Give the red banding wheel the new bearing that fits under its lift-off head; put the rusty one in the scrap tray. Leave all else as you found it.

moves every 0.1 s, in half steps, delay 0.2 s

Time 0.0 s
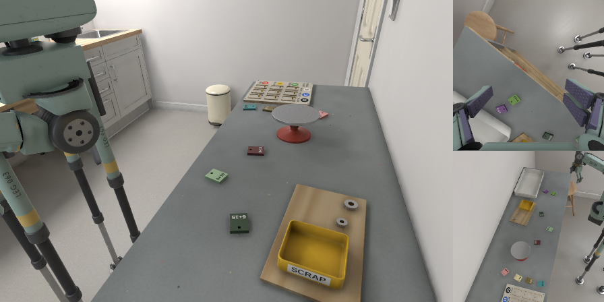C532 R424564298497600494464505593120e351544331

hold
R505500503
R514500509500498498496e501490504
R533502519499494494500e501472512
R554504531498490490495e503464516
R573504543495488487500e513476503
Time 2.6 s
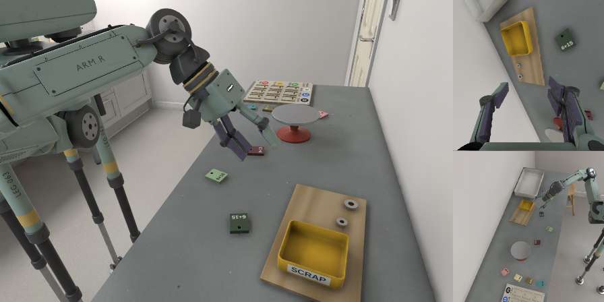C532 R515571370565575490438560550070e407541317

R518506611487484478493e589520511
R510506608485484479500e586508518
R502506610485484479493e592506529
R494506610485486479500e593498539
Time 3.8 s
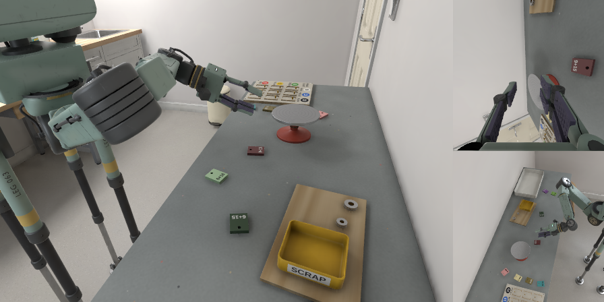C532 R513574436592538494462592512043e464539350

R497544580487492468500
R504554554491494467500
R509556533495496470500
R511550514497498478500
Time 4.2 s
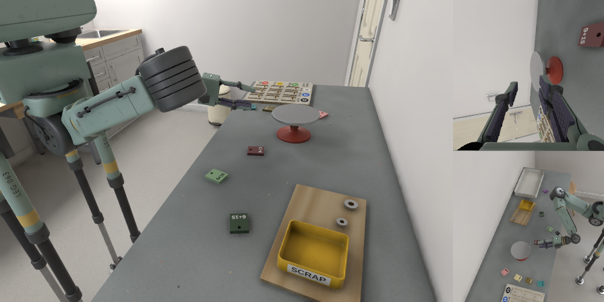C532 R513584454599515497485599501040e477540374

R507536505499498486500
R502520500500498492500
hold
R500502500
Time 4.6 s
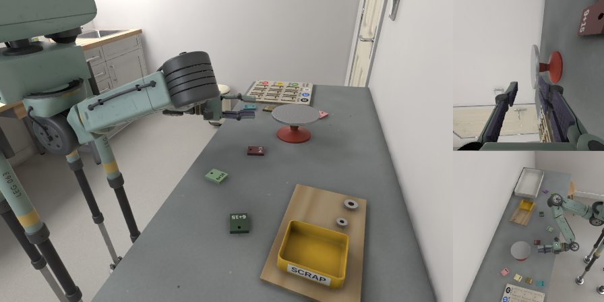C532 R514590455600505498495600500040e481544382

hold
hold
R508504498
R518508496500500498500
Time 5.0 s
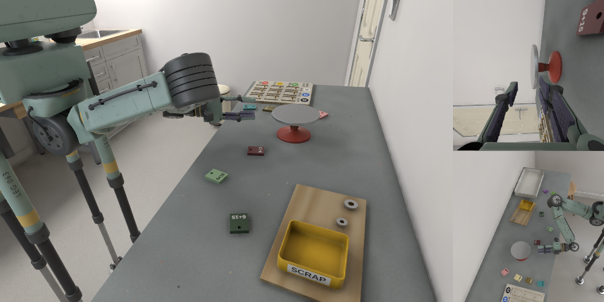C532 R514590455600505498495600500040e482544382

R535516490499502496500e499500496
R552524486499500494497e498502492
R564526486501500494500
R569522489501500496493e504532472
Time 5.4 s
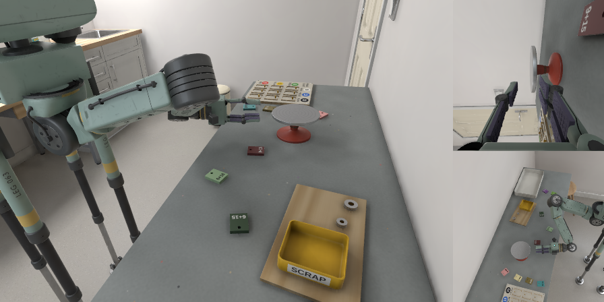C532 R521593453600502497498600500038e481545381

R568514493e503536469
R564506494500500500496
R552500497
R539498500
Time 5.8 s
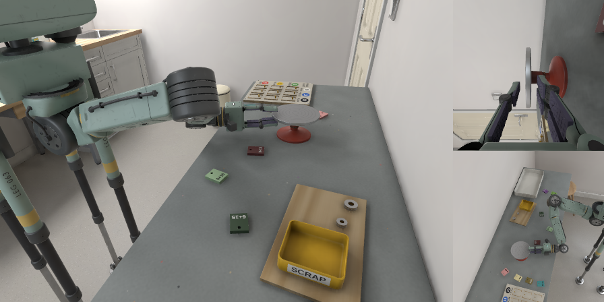C532 R535597451600500497500600500030e482550376

R523500501500498500500
hold
hold
R500500500500500500470
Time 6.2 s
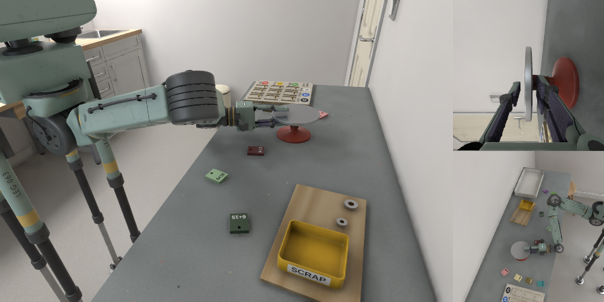C532 R540596451600500498500600500030e482551375

hold
hold
hold
hold
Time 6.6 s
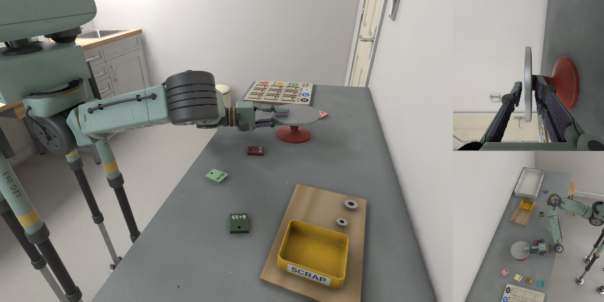C532 R540596451600500498500600500012e482551375

hold
hold
hold
hold
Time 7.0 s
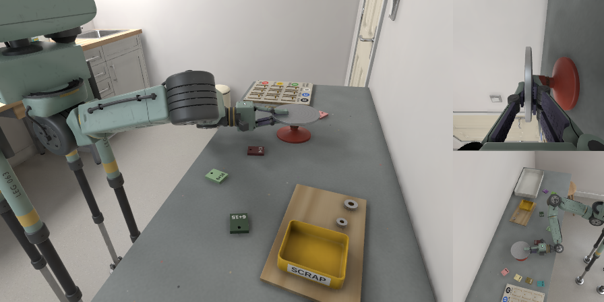C532 R540596451600500498500600500010e482551375

hold
R500490500500500498500
R500480500499500494500
R500462500e495494487
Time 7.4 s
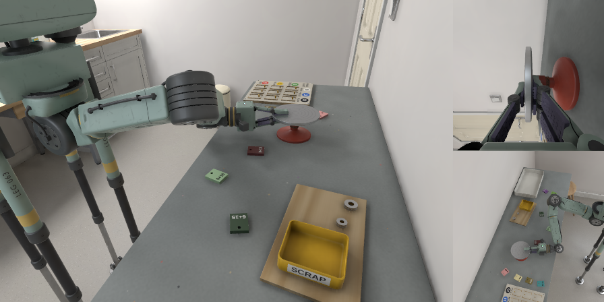C532 R540596451600500498500600500009e482550375

R498450500e493500479
R498444500
R497448507
R488460529500496500500
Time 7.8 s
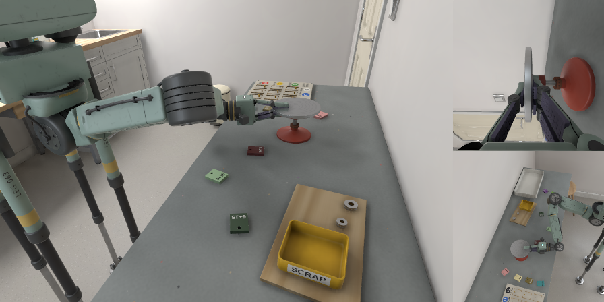C532 R540587451600499498501600500009e480549371

R478474558500490502500
R467490583501486504500e515498548
R463500594499486506500e518504564
R462510597499486506500e519508567
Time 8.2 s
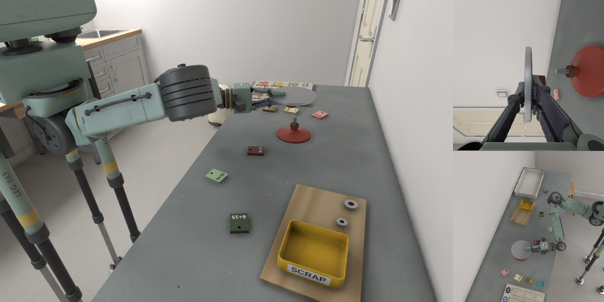C532 R536583461600501503499600500009e481547376

R463518590499486506500e518516564
R468536577501486506500e516526556
R478554556501490504500e516532544
R488566531e514540536
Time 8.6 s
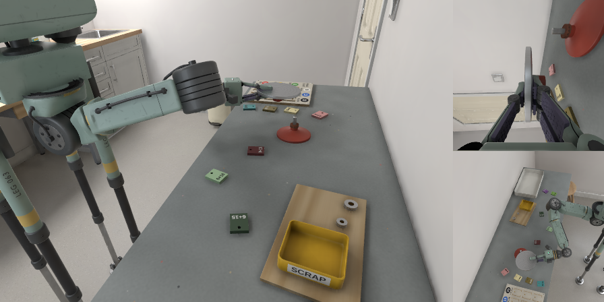C532 R529587480599507512493600499009e485551389

R495564513500498500500e511540524
R498550500e507532513
R498530498e504520507
R498512500e501506506
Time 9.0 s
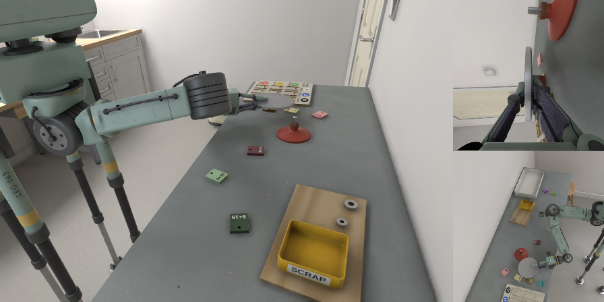C532 R527601484599509515491600499009e487558395

R500502500
hold
hold
hold
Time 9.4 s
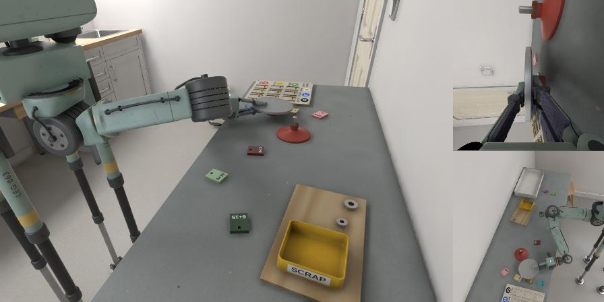C532 R527602484598509515491600499009e488559395

hold
hold
R498496500
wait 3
R500504500
R500512500
R500518500
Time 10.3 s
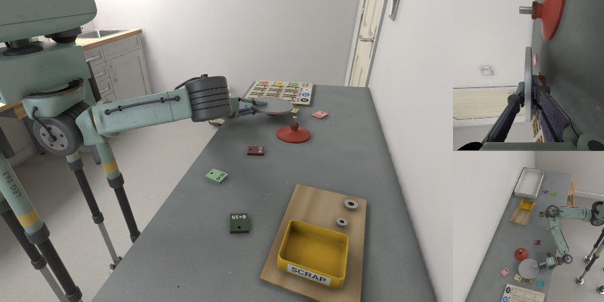C532 R527602484598509515491600499009e488559395

R498516498
hold
R498500500
hold
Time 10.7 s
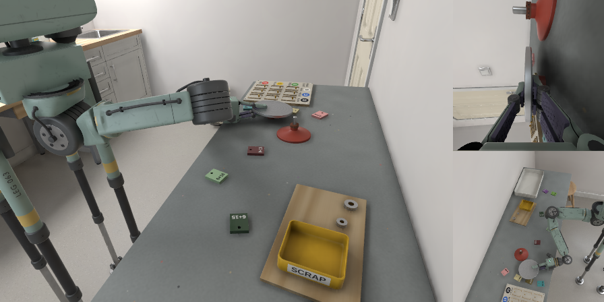C532 R527605484598509515491600499009e488561396

hold
R500500500500500500522
hold
hold
hold
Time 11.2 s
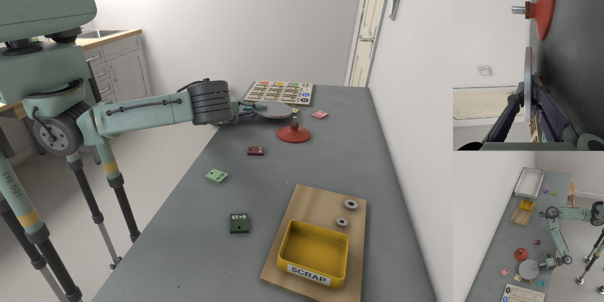C532 R527605484598509515491600499018e488561396

hold
hold
hold
hold
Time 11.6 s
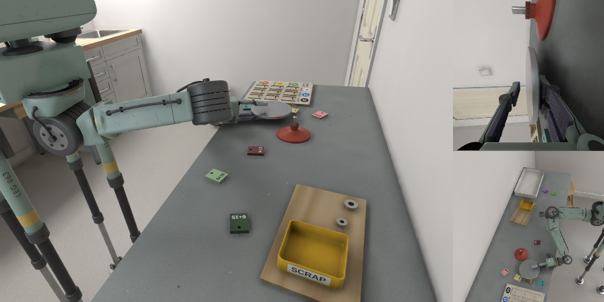C532 R527605484598509515491600499032e488561396

hold
hold
hold
R500502500
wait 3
R489498498500500500503
R474498495500500500507
R451498492
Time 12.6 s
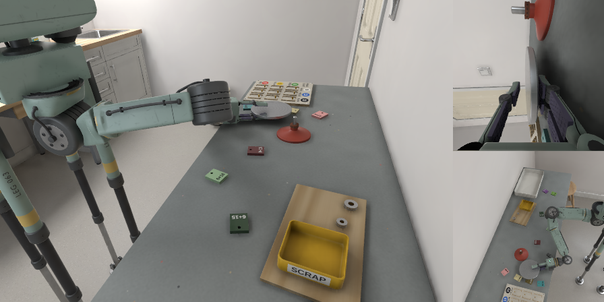C532 R527606484598509515491600499032e488562396

R436498490498500500504e501498512
R437490485492498500500e498484509
R449482483484494502500e493468497
R477474480475490506500
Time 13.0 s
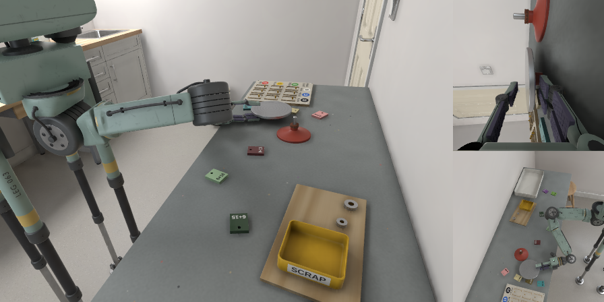C532 R515605482598510516491600496041e488561397

R506468480467488507500
R518464480463488508500
R520466479463488508500e475446444
R518466480464486506500e479474435
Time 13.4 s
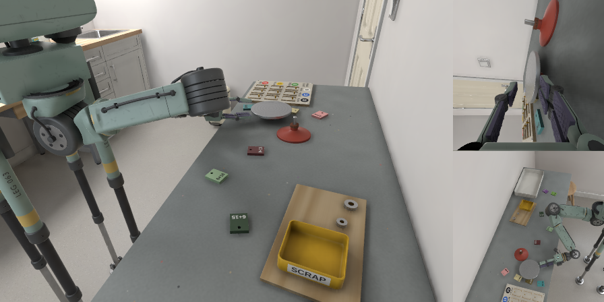C532 R514599478596518520488596474041e485549389

R520466479464486506500e484498428
R518466480465486508500e485510432
R520468479463488508500e487514439
R521476477462486506500e484510448
